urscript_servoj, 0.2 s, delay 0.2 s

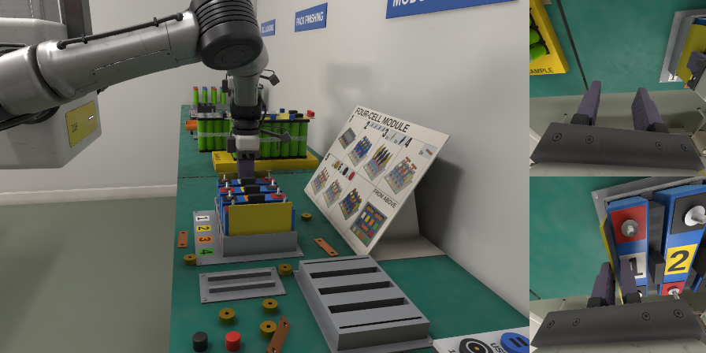R joints 108 9 -121 102 105 -60 81, 459 16 865, -1 1 -100, 5 -100 -1, 12. L joints 106 47 -98 116 101 -89 56, 460 200 989, 0 0 -100, -20 -98 0, 46. Torso joints 233. Base. Camera 367 -904 1164, 15 94 -32, 99 -15 2
servoj([1.8918, 0.1560, -2.1095, 1.7760, 1.8301, -1.0425, 1.4105]) # right
rq_move(222) # right
servoj([1.8530, 0.8264, -1.7137, 2.0218, 1.7680, -1.5466, 0.9763]) # left
rq_move(130) # left
set_torso([0.233])
set_base([0.000, 0.000, 0.0000])

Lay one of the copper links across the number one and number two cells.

servoj([1.9303, 0.1774, -2.0712, 1.7838, 1.8690, -1.0922, 1.3738]) # right
rq_move(168) # right
set_base([0.000, 0.000, 0.0001])
